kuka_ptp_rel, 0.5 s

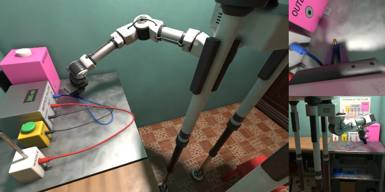R joints -36 98 -118 77 73 -58 84, 531 627 15, 37 30 -88, 63 -78 0, 18. Torso joints 603. Base. Camera -179 468 550, 71 -26 -65, -31 -95 4

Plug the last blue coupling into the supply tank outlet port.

PTP_REL {A1 1.92, A2 1.45, A3 1.88, A4 1.46, A5 1.73, A6 0.42, A7 -5.83}
GRIP(0.0)
